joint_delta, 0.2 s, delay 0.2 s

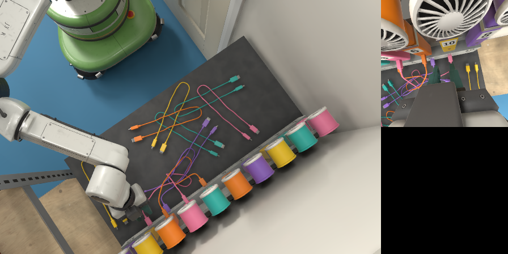R joints 70 87 -107 101 62 -51 45, 924 -249 145, 50 -2 -87, -3 -100 0, 26. Torso joints 441. Base. Camera 876 -49 1124, -8 6 -100, 58 81 0

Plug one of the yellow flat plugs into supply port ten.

R538445460436475557444500 B500500500
